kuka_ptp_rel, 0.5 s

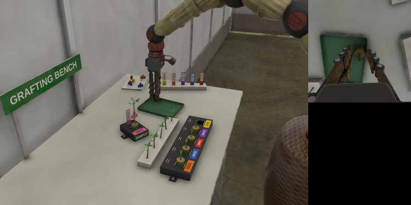R joints 5 47 18 60 0 54 -22, 779 -60 52, 0 0 -100, 30 -95 0, 37. Torso joints 247. Base. Camera -3 902 669, 56 -68 -48, -77 -63 -1

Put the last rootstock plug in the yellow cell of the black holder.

PTP_REL {A1 -0.02, A2 0.15, A3 0.01, A4 -0.09, A5 -0.05, A6 0.06, A7 0.04}
GRIP(23.5)
